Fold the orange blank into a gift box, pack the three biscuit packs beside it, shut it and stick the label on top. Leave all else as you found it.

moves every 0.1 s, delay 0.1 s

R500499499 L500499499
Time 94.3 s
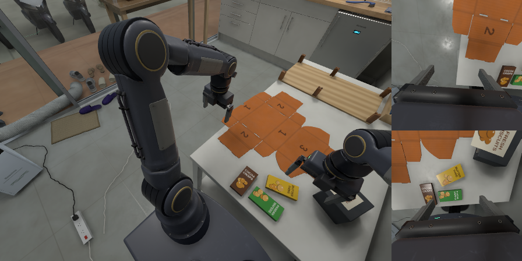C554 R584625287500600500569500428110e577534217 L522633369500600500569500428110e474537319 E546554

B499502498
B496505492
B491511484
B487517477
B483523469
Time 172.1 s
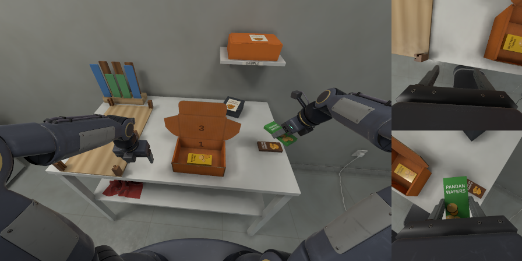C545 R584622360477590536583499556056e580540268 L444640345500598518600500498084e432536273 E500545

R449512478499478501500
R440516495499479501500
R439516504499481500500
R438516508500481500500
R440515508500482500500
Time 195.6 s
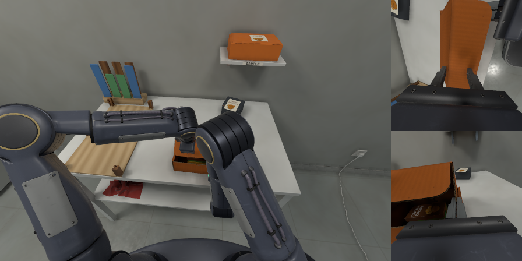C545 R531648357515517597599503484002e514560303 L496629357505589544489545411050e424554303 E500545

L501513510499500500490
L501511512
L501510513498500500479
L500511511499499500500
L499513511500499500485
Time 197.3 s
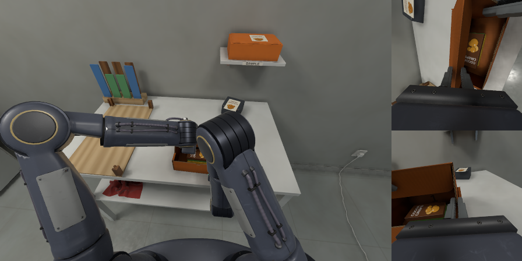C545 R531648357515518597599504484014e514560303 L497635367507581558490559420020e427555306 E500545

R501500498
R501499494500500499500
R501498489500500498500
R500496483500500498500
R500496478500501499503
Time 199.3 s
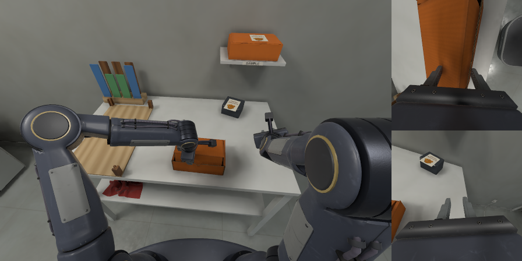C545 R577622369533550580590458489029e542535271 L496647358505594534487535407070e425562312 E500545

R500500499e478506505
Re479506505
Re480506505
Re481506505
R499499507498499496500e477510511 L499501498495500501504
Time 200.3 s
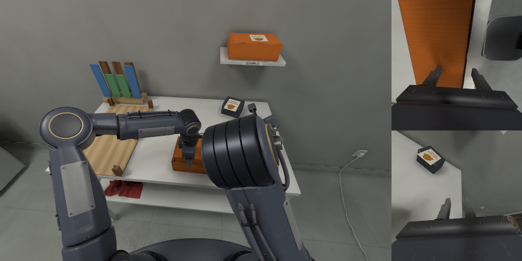C545 R573624389541549577573432504029e510554291 L496650355501600505486505401074e428571320 E500545

R471518551491491481500 L499513497
R472519550492491481500
R471519551493490481500
R470519552493489482500 L500503498
R471521553494488483500
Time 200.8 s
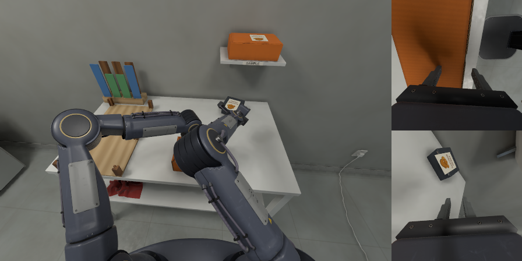C545 R560633414546546576546415524029e502572305 L496653355501600501486502401074e428572321 E500545

R475526553495488485500
R483528546496490488500
R495526530499494494500
R503520516
R504509506
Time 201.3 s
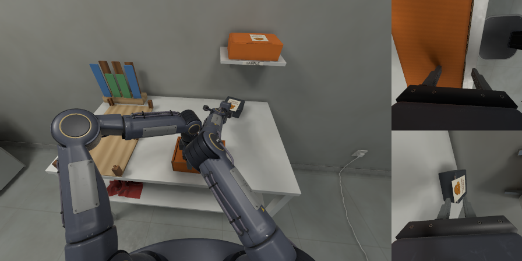C545 R550649439542542580520409538029e509596322 L496653355500600502486502401074e428572321 E500545

hold
R500498499500500500500
hold
R501499499
hold
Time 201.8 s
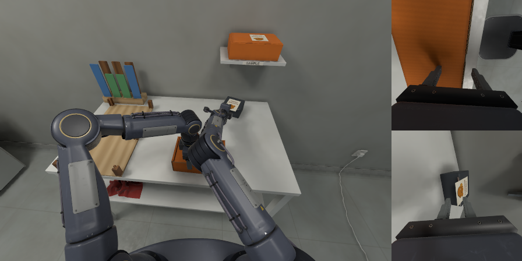C545 R550650441542542580520409537029e509596322 L496653355500600502486502401074e428572321 E500545

hold
hold
R501499499
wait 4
Re506495502
Re510491503
Re511491503
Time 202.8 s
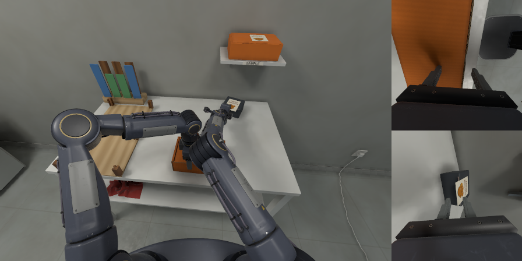C545 R551651441542542580520409537029e511594323 L496653355500600502486502401074e428572321 E500545

Re511492503
Re513491503
Re516490504
Re516491504
Re517491504
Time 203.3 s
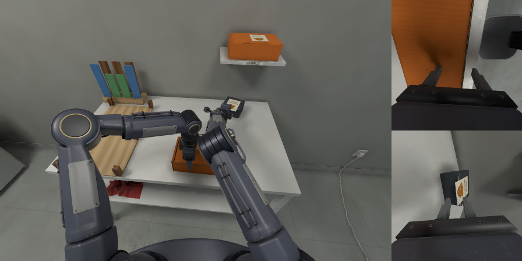C545 R551650441542542580520409537029e517589324 L496653355500600502486502401074e428572321 E500545

R501499498e520491505
Re522491505
Re522493505
hold
R500499499
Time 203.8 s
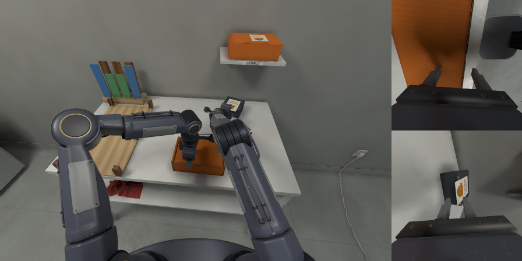C545 R551650440542542580520409537029e527585326 L496653355500600502486502401074e428572321 E500545

hold
hold
hold
R502502503 L500493499498500500500
R504504507 L499483502498500499478
R505504508 L496477514499500496500
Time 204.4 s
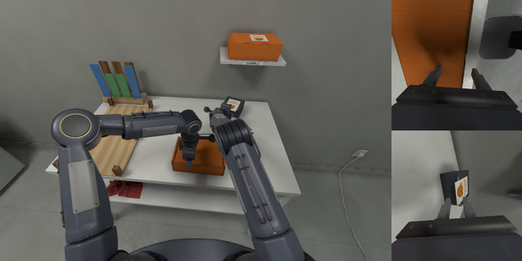C545 R551651441542542580520409537029e527585326 L496652355500600501486501401074e428572320 E500545

R505502507500499500497 L492479525499500493460
R504503507 L490484531498499491460
R504503508 L491489531498499490460
R505502509 L491490531499499490460
R505500509501500500496 L490490530499499490460e492517507
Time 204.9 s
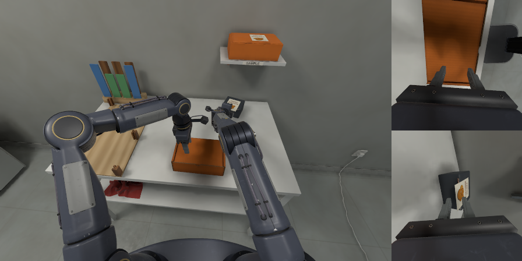C545 R553653446542542580519409538026e531590329 L492643367513599498486500401045e423574320 E500545

R505500508 L492492525499500492469e495517508
R505500508500500500500 L494494518500500495500e499512506
R504500504 L498496509
hold
hold
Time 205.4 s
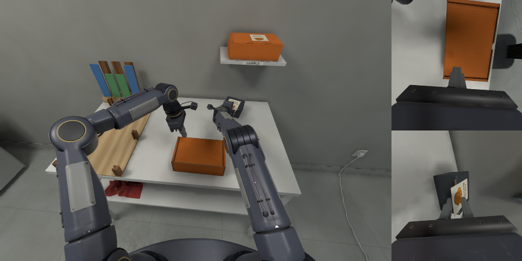C545 R556653450542542580519409538022e535596331 L488639379525597496487500401000e421580323 E500545

R500499499500500500478
L500500499500500499500
hold
hold
hold
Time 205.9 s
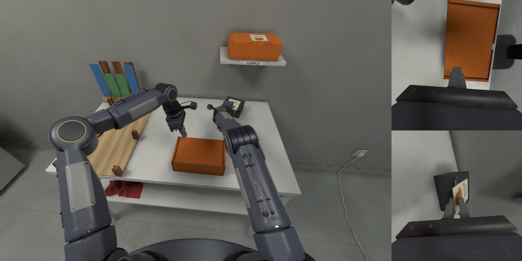C545 R556652451542542581519409537003e536596332 L488639379526596496487500401000e421580323 E500545

hold
hold
R499504495
R498502493
R496499488
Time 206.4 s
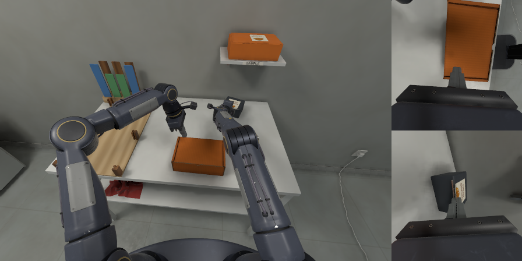C545 R556652451542541581519409536000e535595331 L488640379526596496487500401000e421580323 E500545

R493495483
R490487478
R491479480
R492475482
R493471484
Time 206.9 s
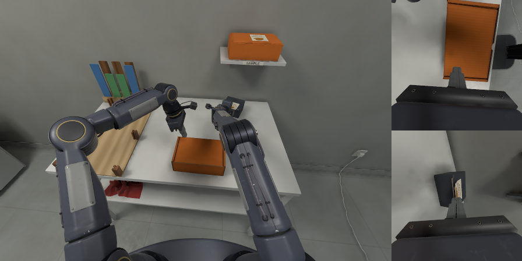C545 R552647444542542581519409537000e530585327 L488639379526596496487500401000e421580323 E500545

R495464487
R498463492
R499476496
R500491498
hold
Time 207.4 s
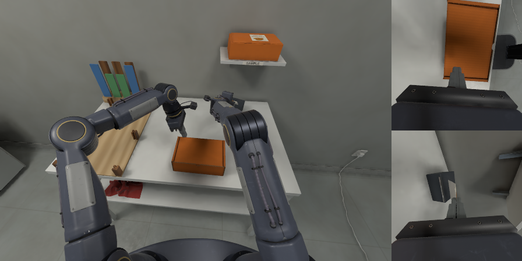C545 R550631439542542580519409538000e531572321 L488639379526596496487500401000e421580323 E500545

hold
R501500499
hold
L501499499
R500500499 L501498498
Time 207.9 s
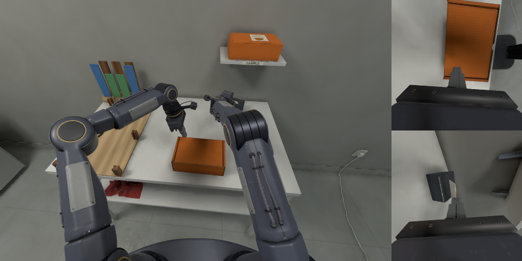C545 R550631439542542580519409538000e531572321 L488639379526596496487500401000e421580323 E500545

hold
L501499499
hold
hold
R493499487501494502500e499487491
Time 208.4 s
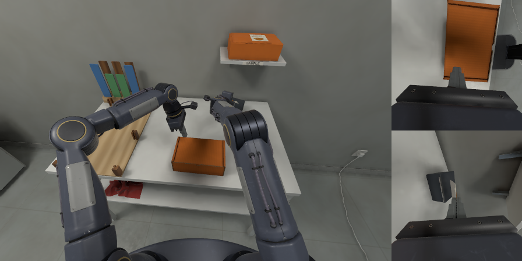C545 R550631439542542580519409538000e531573321 L489639379526596496487500401000e421580323 E500545

R486499474501488505500e491474479
R482498467500487505500e482475474 L500499498
R483499466500489503500e484479476
R484501468500491503500e509477483
R481501462500491503500e532472484
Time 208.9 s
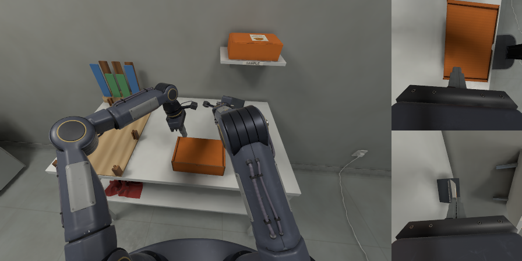C545 R542631426524544587517410540000e528559309 L489639379526596496487500401000e421580323 E500545

R475500453500489503500e539471481
R471498448501489502500e529475478
R469498447501491501500
R469499448501494499500
R469499447500496498500
